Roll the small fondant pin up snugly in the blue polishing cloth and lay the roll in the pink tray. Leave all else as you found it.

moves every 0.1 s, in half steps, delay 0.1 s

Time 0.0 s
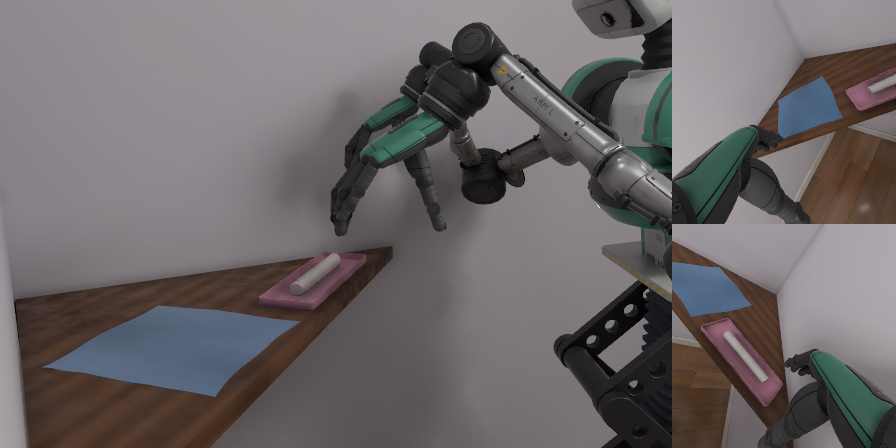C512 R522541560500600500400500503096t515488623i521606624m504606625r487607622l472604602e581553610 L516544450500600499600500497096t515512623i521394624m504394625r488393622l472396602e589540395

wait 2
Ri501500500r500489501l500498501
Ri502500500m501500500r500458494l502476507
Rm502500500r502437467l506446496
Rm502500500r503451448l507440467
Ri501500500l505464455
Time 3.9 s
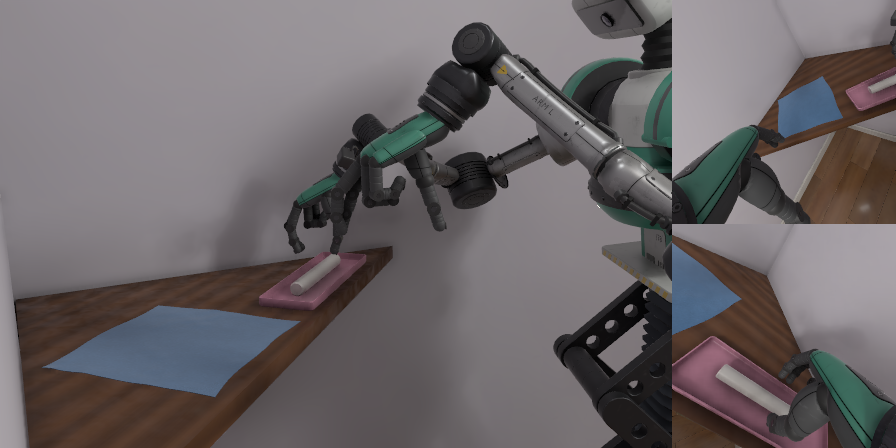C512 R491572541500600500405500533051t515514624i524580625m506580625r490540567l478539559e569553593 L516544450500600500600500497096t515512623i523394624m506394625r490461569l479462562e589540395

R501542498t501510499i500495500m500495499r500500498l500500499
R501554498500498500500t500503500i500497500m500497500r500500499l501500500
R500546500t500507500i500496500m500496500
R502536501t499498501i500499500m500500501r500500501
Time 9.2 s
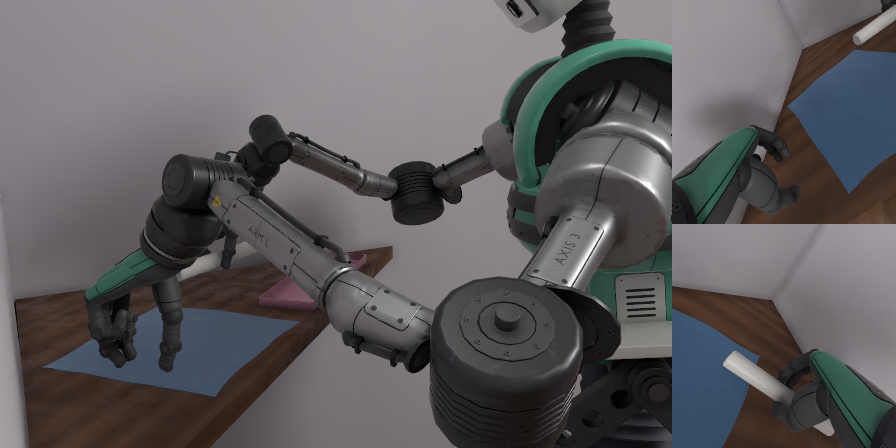C512 R451571514500600500412500547018t515530624i524563625m506563625r490543556l478541551e536552552 L446574422500600500592500460040t515481624i524426625m506425625r490460566l479461560e527549355

R498504430500494500500
R499504409500492500500
R498504406500492500500
R497506408500492500500
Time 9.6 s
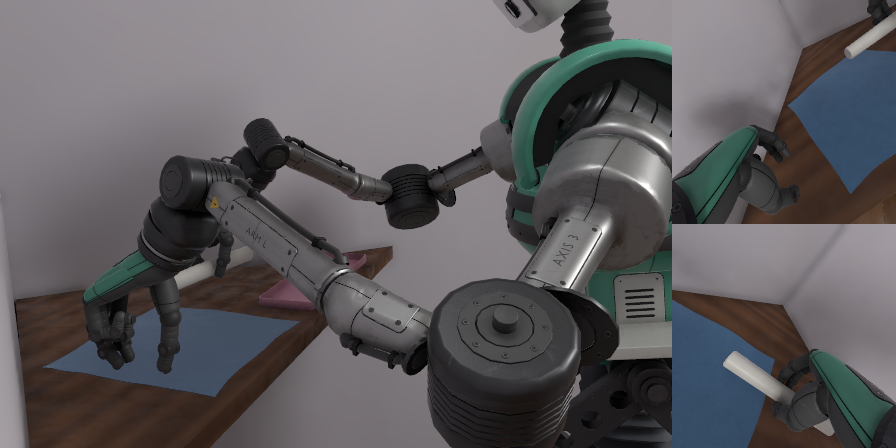C512 R450572502500600500410500544018t515530624i524563625m506563625r490543556l478541551e533553546 L446574422500600500592500460040t515481624i524426625m506425625r490460566l479461560e527549354

R498506411500492500500
R498504413500492500500e478492446
R498506413500492500500e478488446
R498512419499494502500
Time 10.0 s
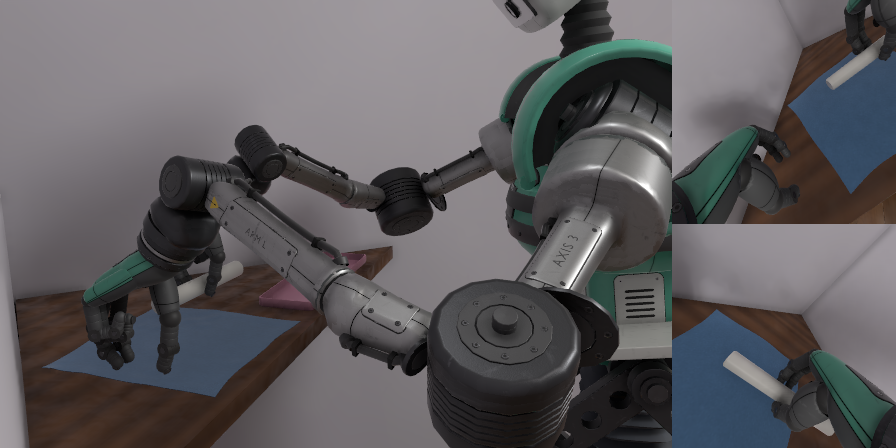C512 R450573483500600500408500539018t515530624i524563625m506563625r490543556l478541551e527552534 L446574422500600500592500460040t515481624i524426625m506425625r490460566l479461560e527549354

R499520432499494502500
R501536460
R501548485500498500500
R501546498
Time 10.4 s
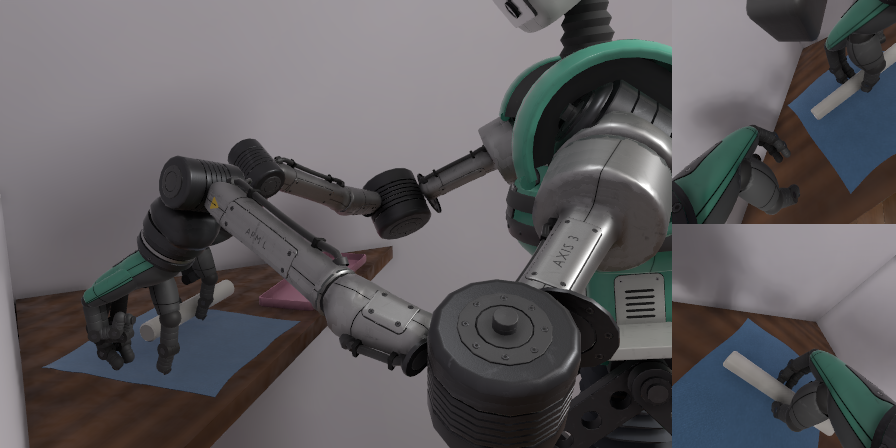C512 R449579469500600500406500535018t515530624i524563625m506563625r490543556l478541551e526553525 L446574422500600500592500460040t515481624i524426625m506425625r490460566l479461560e527549355

R500534500
R499518502
hold
hold
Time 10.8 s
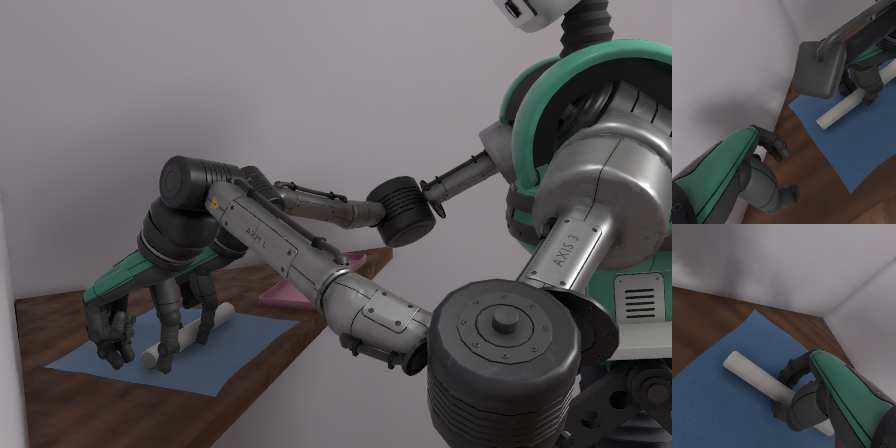C512 R449585469500600500406500535018t515530624i524563625m506563625r490543556l478541551e527555525 L446574422500600500592500460040t515481624i524426625m506425625r490460566l479461560e527549355

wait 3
R502498501
hold
R502498501
Ri498491497
hold
Rt501511497i499493498m500494498
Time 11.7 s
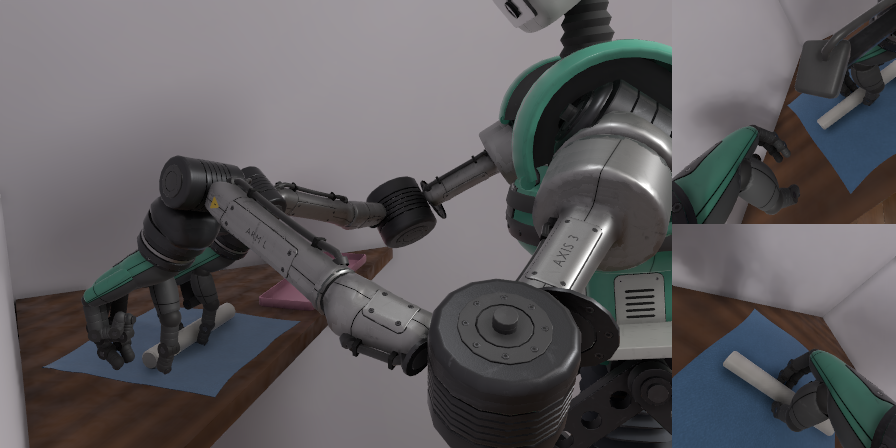C512 R449585469500600500406500535018t515530624i524563625m506563625r490543556l478541551e527555525 L446574422500600500592500460040t515481624i524426625m506425625r490460566l479461560e527549354

Rt500504499i500498499m500498499
Rt500499500i501501500m500501500
Rt500499500i500502500m500502500
Rt500499500i500502500m500502500
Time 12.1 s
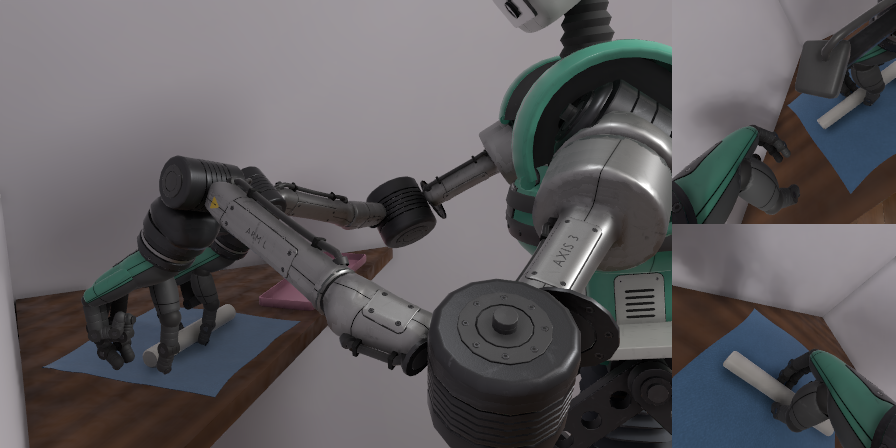C512 R449585469500600500406500535020t515529624i524563625m506564625r490543556l478541551e527555525 L446574422500600500592500460040t515481624i524426625m506425625r490460566l479461560e527549354

Rt500498500i500502500m500502500
Rt500495500i500505500m500505500r500499501l500499501
Rt500491500i500508500m500508500r500499502l501498503
Rt500493500i500507500m500507500r500498506l500498505
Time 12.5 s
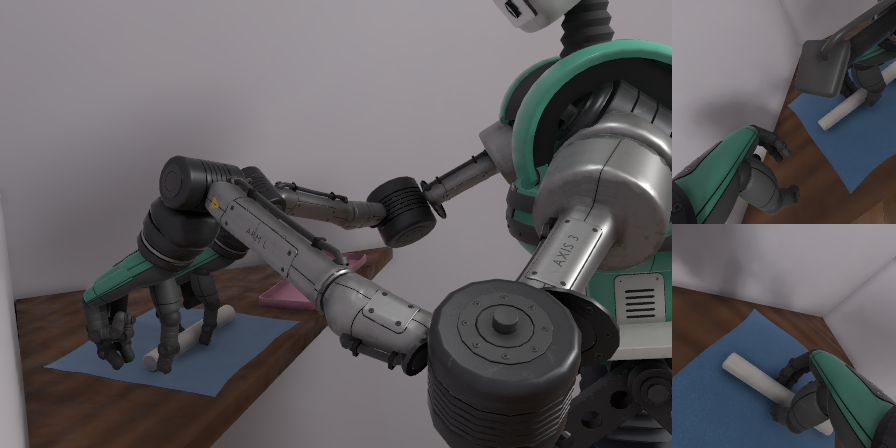C512 R449585469500600500406500535026t514526624i524567625m506567625r490543556l478541551e527555525 L446574422500600500592500460040t515481624i524426625m506425625r490460566l479461560e527549355

Rr500499504l500499504
hold
Rt501500500r500500502l501500502
hold
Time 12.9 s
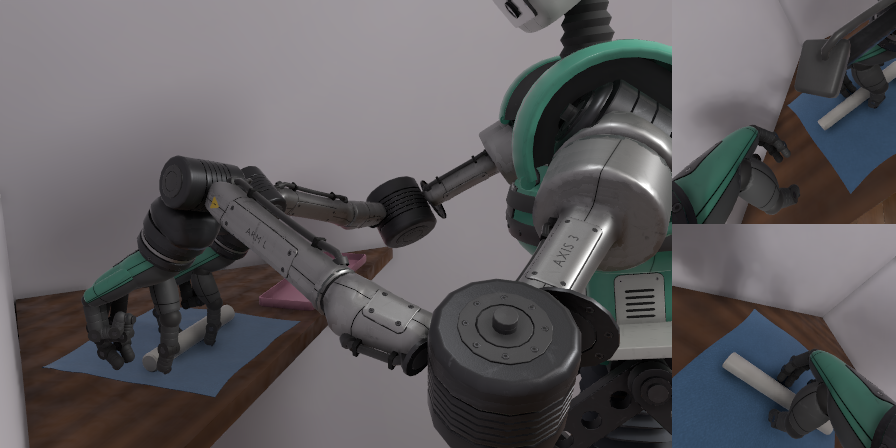C512 R449585469500600500406500535040t514519624i524574625m506574625r490541561l478539556e527555525 L446574422500600500592500460040t515481624i524426625m506425625r490460566l479461560e527549355

Rr500500502
Rr500500502l500500502
hold
R500496500r500500502
R502476501
